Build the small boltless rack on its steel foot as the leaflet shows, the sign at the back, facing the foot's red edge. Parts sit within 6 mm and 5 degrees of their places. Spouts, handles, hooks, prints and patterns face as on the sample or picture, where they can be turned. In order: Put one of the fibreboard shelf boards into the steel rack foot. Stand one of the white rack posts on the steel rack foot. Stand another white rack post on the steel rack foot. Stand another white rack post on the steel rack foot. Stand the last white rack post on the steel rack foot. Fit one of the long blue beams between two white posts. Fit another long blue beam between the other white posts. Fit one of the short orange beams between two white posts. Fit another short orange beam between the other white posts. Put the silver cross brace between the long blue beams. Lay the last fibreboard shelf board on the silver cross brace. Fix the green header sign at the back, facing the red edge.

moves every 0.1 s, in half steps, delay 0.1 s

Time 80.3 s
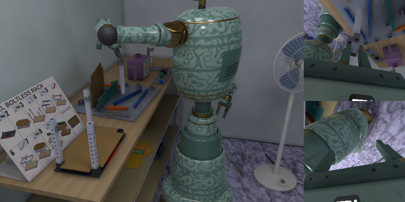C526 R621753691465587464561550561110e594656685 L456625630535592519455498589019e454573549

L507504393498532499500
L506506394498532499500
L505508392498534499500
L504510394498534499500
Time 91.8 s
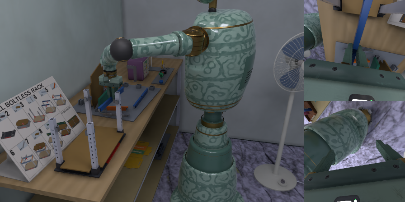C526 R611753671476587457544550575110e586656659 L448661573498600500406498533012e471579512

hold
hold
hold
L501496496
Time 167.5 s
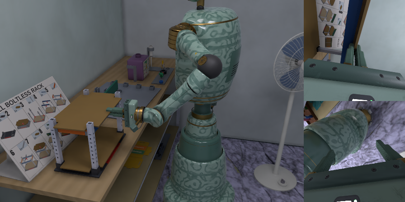C526 R599753697476587456543550575110e574656683 L452645510403500524500400501005e555591494

hold
hold
L500498500500500500535
hold
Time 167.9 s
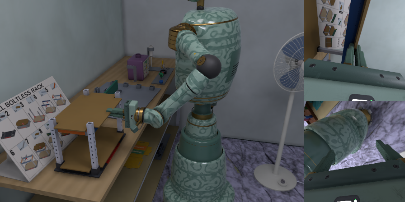C526 R599753697476587456543550575110e574656683 L452645510403500523501400501005e554591494

hold
hold
L502500501
L509500499
L520498496e503484499
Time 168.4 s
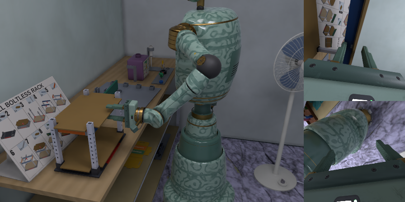C526 R599753697476587456543550575110e574656683 L452645510403500523501400501040e554591494

L541494493e503464497
L555484493e503446497
L555456506e501422498
L546428526499502502500e491400501
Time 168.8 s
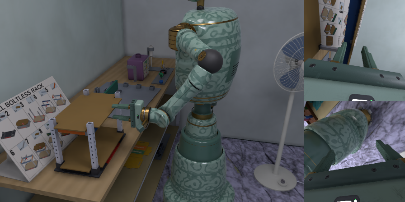C526 R599753697476587456543550575110e574656683 L460644509403500523500400500040e555584493

L526414553498508506500e472402503
L510416575496518511500e457420502
L497428590496530518500e446448499
L493438597496540524500e453478497
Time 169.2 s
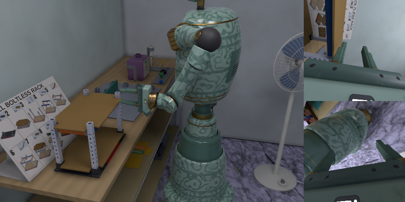C526 R600753697476587456543550575110e574656683 L467630516404498527502400502040e550564494

L490448600495546526500
L490452600493548527500
L496458600492550529500
L505464599492550529500
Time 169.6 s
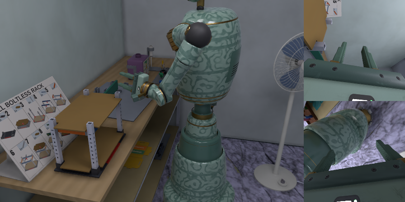C526 R599753697476587456543550575110e574656683 L465616539419484557521402502040e541562493

L517470594492552529500
L526472591492554531500
L537478584491554533500
L541482577489554532500
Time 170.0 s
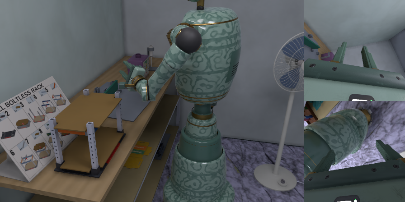C526 R599753697476587456543550575110e574656683 L467610559451474583541409496040e533566492

L547488568489554532500
L551494562490552530500
L552500553489552532500
L552506547487552532500
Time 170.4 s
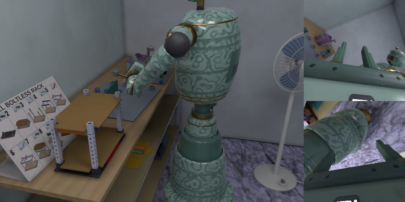C526 R599753697476587456543550575110e574656683 L477607574492474596558420483040e523570492

L550512538487552533500
L549518529487550533500
L543524523484548535500
L539528517483548537500
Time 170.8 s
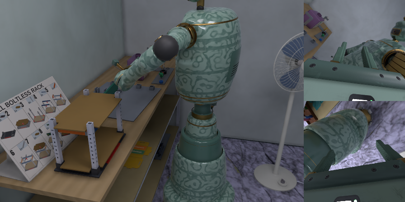C526 R599753697476587456543550575110e574656683 L488610582533486593566433467040e513573493

L530532510483546539500
L523536506481544538500
L514538503480544540500
L504540499480542542500
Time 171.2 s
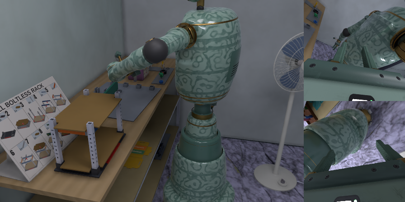C526 R599753697476587456543550575110e574656683 L494616585563511577569446451040e504576496

L492542497480540542500
L482542496479538544500
L469540498480536548500
L460536501479532550500
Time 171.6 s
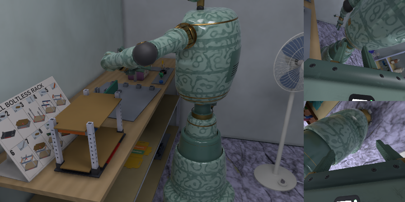C526 R599753697476587456543550575110e574656683 L493625585574542552567459438040e494580501

L448530504479530550500
L437524506480528552500
L427516511481524555500
L420508519483520556500
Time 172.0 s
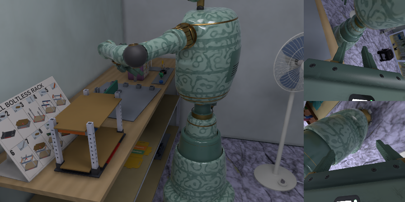C526 R599753697476587456543550575110e574656683 L484631585565570530565471429040e484584508

L415496528485516556500
L413486538488512555500e454490548
L411482550490506554500
L412488561492498550500
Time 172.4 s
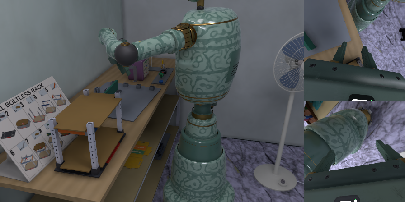C526 R599753697476587456543550575110e574656683 L464631591530595512563490423040e474584517

L420504574490490541500
L429518584492482531500
L443536588494474519500e456508586
L457552589497470509500
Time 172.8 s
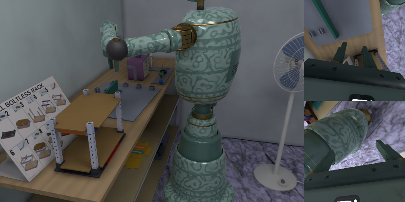C526 R599753697476587456543550575110e574656683 L447631606500600506568504427040e463583533

L466560588497466501500
L472566588498464499500
L472566588499464497500
L474566588499464497500
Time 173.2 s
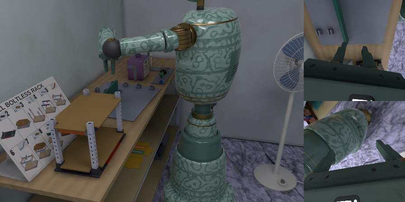C526 R599753697476587456543550575110e574656683 L438642625496600503583505445040e457588553

L475568587499464497500
L476572583499466497500
L479580569499472497500
L484584554501478498500
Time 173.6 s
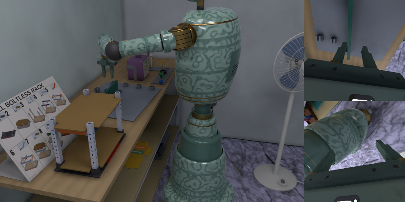C526 R599753697476587456543550575110e574656683 L432656643498600500595502468040e456596574

L492570531500486500500
L497550514
L499528502502498501500
hold
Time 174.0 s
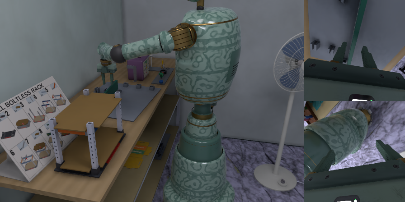C526 R599753697476587456543550575110e574656683 L430669651499600499597501478040e460603586

hold
hold
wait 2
L501502498
hold
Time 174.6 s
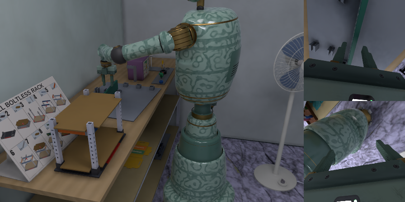C526 R599753697476587456543550575110e574656683 L430671651499600500598501478040e460604586

hold
hold
L500516500
L500534500
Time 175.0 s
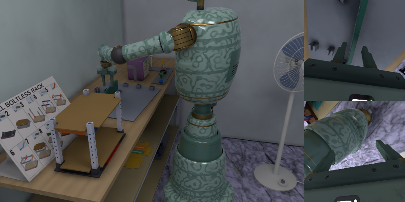C526 R599753697476587456543550575110e574656683 L430672651499600500598501478040e460605586

L503546499
L502546501
L502536501
L500524500
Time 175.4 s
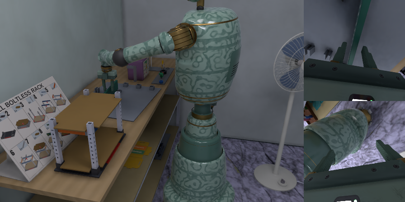C526 R599753697476587456543550575110e574656683 L430680651499600500598501478040e462609588

L500512500
hold
hold
hold
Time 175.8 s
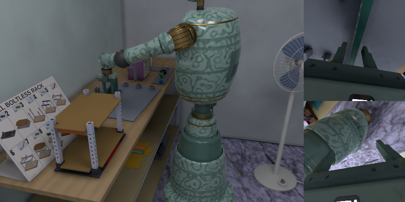C526 R599753697476587456543550575110e574656683 L430684651499600500598501478040e463610589

L501500498500498500460
hold
hold
hold
hold
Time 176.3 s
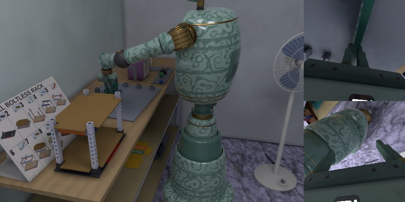C526 R599753697476587456543550575110e574656683 L430684651499600500598501479012e463611588

hold
L500494500
L500486500
L501468498
L502448494e487480481
L500432475500494500500e482474460
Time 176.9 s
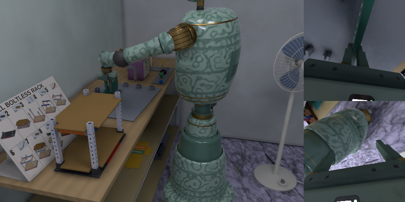C526 R599753697476587456543550575110e574656683 L430681651499600500598501479012e462609587

L500428449500484500500
L500428432500472500500
L501434429499458497500
L500438430499448497500
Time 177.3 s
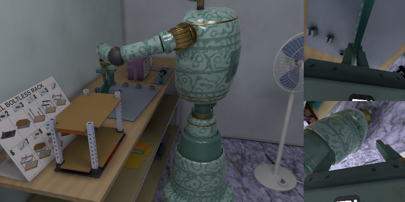C526 R599753697476587456543550575110e574656683 L430665640498600501600502494012e458603575

L499442434498444499500
L501444435498442499500
L501446435500440500500
L499446434500440500500
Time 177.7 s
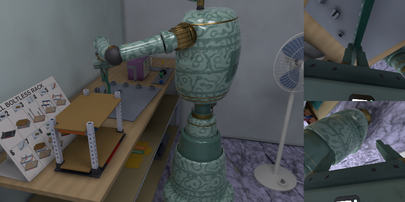C526 R599753697476587456543550575110e574656683 L430653626499600500594501534012e457598560

L499446434500440500500
L500446432499440497500
L500448432499440497500
L496452431500440500500
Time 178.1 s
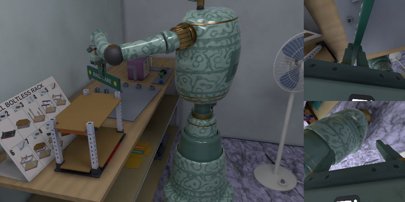C526 R599753697476587456543550575110e574656683 L430642612499600500571501571012e459594547

L494454430500440500500
L495456429500442500500e519490449
L493458428498442499500
L491462425498442499500
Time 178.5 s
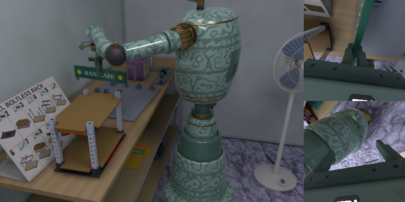C526 R599753697476587456543550575110e574656683 L429634599499600500539500592012e463590535

L490464425500442500500
L490468423500442500500
L488472424500442500500
L486476423498442499500
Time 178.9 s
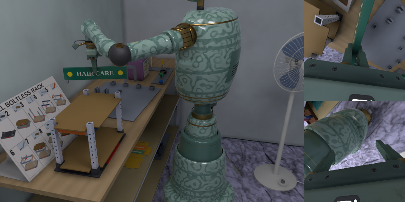C526 R599753697476587456543550575110e574656683 L427626581499600500491500600012e468587525

L486478423498442499500
L484480421500442500500
L483484420500442500500
L481488420500442500500
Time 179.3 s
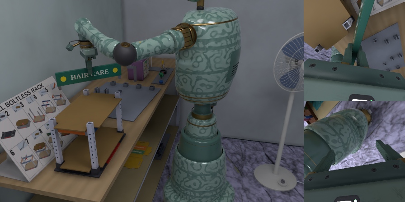C526 R599753697476587456543550575110e574656683 L423621565499600500450500587012e474585517

L478490421498442499500
L478490421498442499500
L478492421499442502500
L478494416499444502500
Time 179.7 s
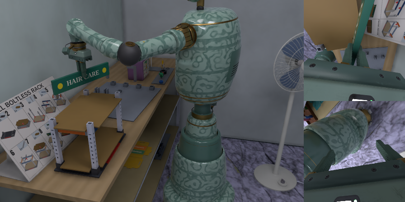C526 R599753697476587456543550575110e574656683 L419620548500600500418500558012e479583512

L477494412500450500500
L474498407500460500500
L474502407497474501500
L480510422497486501500
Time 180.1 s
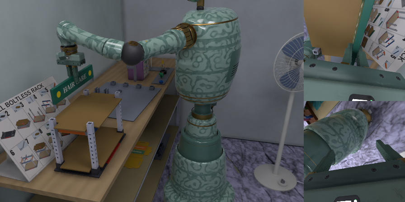C526 R599753697476587456543550575110e574656683 L414619529500600500404500527012e482582509

L486516449
L494514475
L498506493
hold
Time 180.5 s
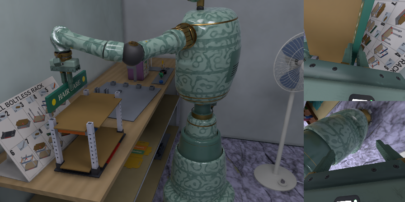C526 R599753697476587456543550575110e574656683 L411622519500600499403500523012e482582509

L500498500500500500500
hold
hold
L502502501
L502504501
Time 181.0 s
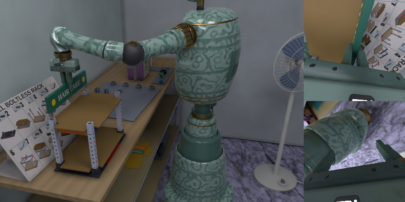C526 R599753697476587456543550575110e574656683 L411622519500600499403500523012e482582509

L501508498
L501512498
L500516500499500502500
L502518501
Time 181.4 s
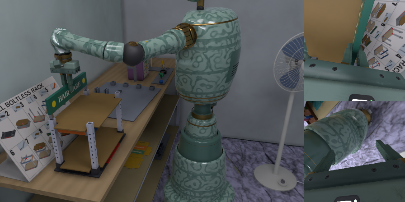C526 R599753697476587456543550575110e574656683 L411624519500600499403500523012e482582509

L502518501
L502518501
L500516500
L500510500
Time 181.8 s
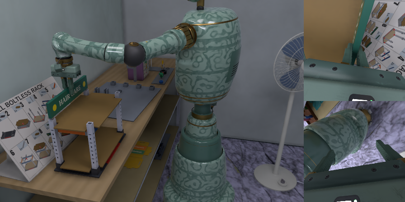C526 R599753697476587456543550575110e574656683 L411629519499600499403499523012e483583508

L502504501
hold
hold
hold
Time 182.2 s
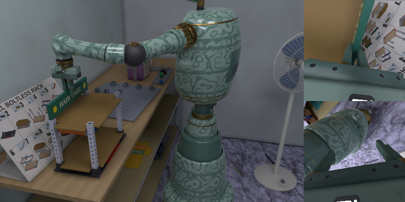C526 R599753697476587456543550575110e574656683 L411630519499600499403499523012e483583508

L500502500500500500538
hold
hold
hold
hold
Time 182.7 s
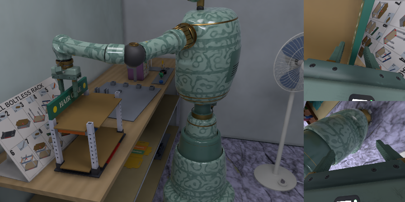C526 R599753697476587456543550575110e574656683 L411630519499600499403499523050e483583508

hold
Le497488501
Le497488501
Le497488501
Le497488501
Le497488501
Le497488501
Le497488501
Le497488501
Le497488501
Le497488501
Le497488501
Le497488501
Re500498500 L502494501e502450501
L502484501
L501466496
L506450489
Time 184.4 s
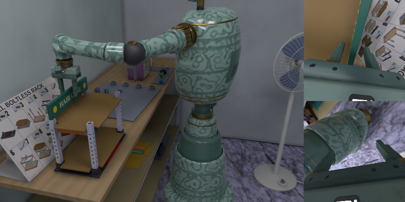C526 R599753697476587456543550575110e574656683 L411630520499600499403499525050e483581509

L510432491
L514420496
L524424517
L538432536
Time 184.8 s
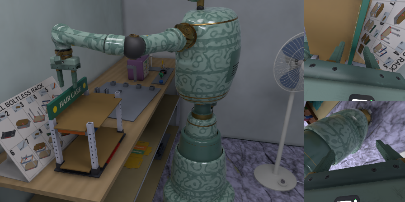C526 R599753697476587456543550575110e574656683 L412618519498600499403498523050e484575508

L548432546
L552434547
L551434549
L545436547
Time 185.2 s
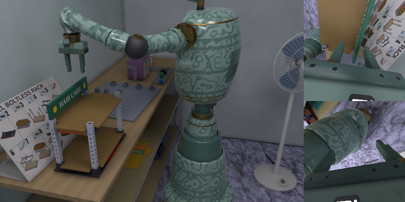C526 R599753697476587456543550575110e574656683 L421604528498600499403498523050e486575506

L534448537
L523462525
L513480513
hold
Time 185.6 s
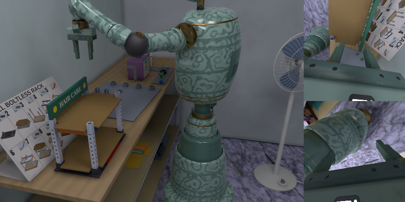C526 R599753697476587456543550575110e574656683 L428593536498600499403498523050e486572506

hold
hold
hold
hold
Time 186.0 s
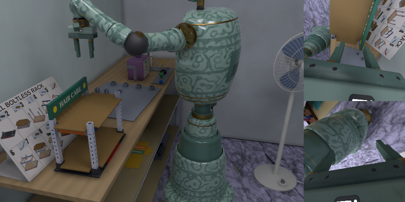C526 R599753697476587456543550575110e574656683 L429593536499600499403499523050e486572507

hold
hold
hold
hold
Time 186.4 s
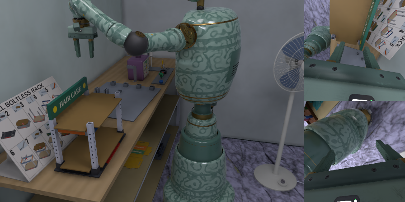C526 R599753697476587456543550575110e574656683 L429593536499600499403499523050e486572507

done
